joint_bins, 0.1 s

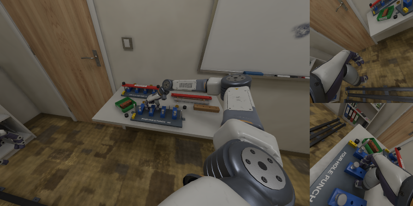R joints 100 73 -117 86 119 -41 -39, 566 -424 27, 0 2 -100, 80 60 1, 48, tips 15 15 124, 24 78 125, 6 78 125, -10 40 65, -21 39 58. L joints 73 51 -58 102 74 -74 14, 591 202 156, 0 0 -100, -84 54 0, 41, tips 15 -19 124, 24 -75 125, 7 -75 126, -10 -40 66, -21 -39 60. Torso joints 558. Base. Head -41 37. Camera 115 -57 527, 60 -52 -61, -66 -75 0

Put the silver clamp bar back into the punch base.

130 129 129 129 127 125 130 127 128 128 128 128 128 128 128 128 128 128 128 128 128 128 128 128 128 128 128 128 128 128 109 128 128 128 128 128 128 128 128 128 128 128 128 128 128 128 128 128 128 128 128 128
